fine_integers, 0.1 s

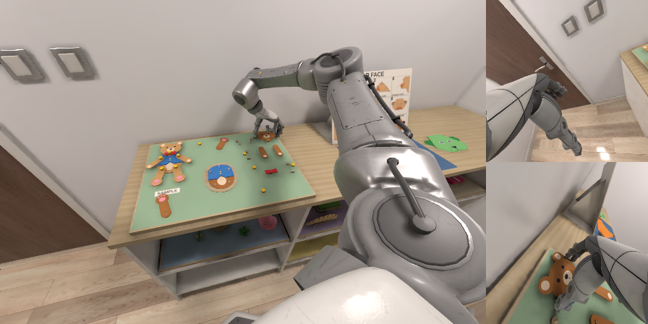R 638 -543 35, 0 0 -100, -42 -91 0, 93, tips 10 -3 134, 25 106 135, 7 106 135, -11 43 71. L 564 368 335, 0 0 -100, -100 0 0, 104, tips 9 10 133, 25 -112 135, 6 -113 135, -11 -113 131. Base. Head -35 42. Camera 124 -48 499, 61 -43 -67, -57 -82 0
63797,-54311,3508,-30636,6830,-29,9287,977,-323,13409,2527,10588,13550,668,10581,13517,-1073,4347,7133,56425,36805,33465,22204,-22187,-24,10370,877,990,13309,2491,-11246,13485,646,-11257,13531,-1139,-11325,13128,0,0,0,-6120,7331

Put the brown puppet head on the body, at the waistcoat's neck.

63840,-54273,3391,-30626,6886,-17,9311,957,-347,13400,2520,10553,13541,667,10497,13515,-1073,4293,7060,56426,36805,33465,22204,-22186,-25,10370,877,990,13309,2491,-11246,13485,646,-11257,13531,-1140,-11325,13129,-3,-5,1,-6113,7331
